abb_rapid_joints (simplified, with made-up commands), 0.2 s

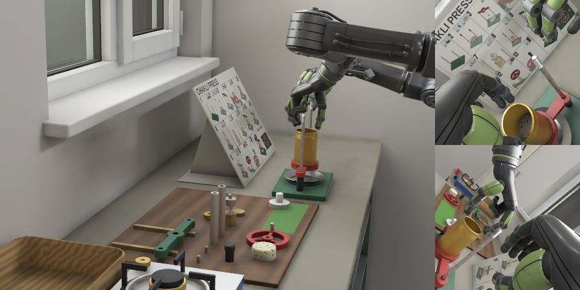R joints 52 27 -34 69 111 -78 -80, 549 -80 206, 11 58 -81, -15 81 57, 30, tips 15 25 124, 21 69 126, 4 69 125, -12 70 122, -28 72 109. L joints 99 27 -106 112 54 -75 95, 489 51 181, 0 -1 -100, -100 -2 0, 46, tips 15 -15 125, 24 -77 126, 7 -77 125, -10 -41 64, -22 -39 57. Torso joints 409. Base. Camera -394 1657 588, 57 -78 -25, -80 -60 2
T_ROB_R: MoveAbsJ [52.1,26.7,-33.6,68.9,111.4,-78.2,-79.9], v10, fine, tool0;
T_ROB_R: g_MoveTo 29.8;
T_ROB_R: Set_thumb [15.1,24.5,124.3];
T_ROB_R: Set_index [21.0,69.2,125.6];
T_ROB_R: Set_middle [4.1,69.5,125.4];
T_ROB_R: Set_ring [-12.4,70.1,121.8];
T_ROB_R: Set_little [-27.7,72.0,109.2];
T_ROB_L: MoveAbsJ [99.2,27.1,-106.3,112.2,54.5,-75.1,95.0], v10, fine, tool0;
T_ROB_L: g_MoveTo 46.3;
T_ROB_L: Set_thumb [15.3,-15.3,124.6];
T_ROB_L: Set_index [24.1,-76.6,125.9];
T_ROB_L: Set_middle [6.5,-76.7,125.1];
T_ROB_L: Set_ring [-9.6,-40.7,63.6];
T_ROB_L: Set_little [-21.6,-39.4,57.4];
Set_torso [408.8];
Set_base [0.0,0.0,0.0];

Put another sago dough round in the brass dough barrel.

T_ROB_R: g_MoveTo 30.2;
T_ROB_R: Set_thumb [15.1,24.7,124.3];
T_ROB_R: Set_middle [4.1,69.7,125.4];
T_ROB_R: Set_ring [-12.5,70.0,121.8];
T_ROB_R: Set_little [-27.7,71.9,109.2];
T_ROB_L: MoveAbsJ [101.1,27.3,-104.5,112.5,57.4,-77.0,94.4], v100, fine, tool0;
T_ROB_L: g_MoveTo 62.4;
T_ROB_L: Set_thumb [15.3,-8.3,124.6];
T_ROB_L: Set_index [24.1,-86.1,125.2];
T_ROB_L: Set_middle [6.5,-84.9,125.1];
T_ROB_L: Set_ring [-9.6,-40.8,64.6];
T_ROB_L: Set_little [-21.6,-39.4,58.4];
Set_base [-0.1,0.0,0.0];
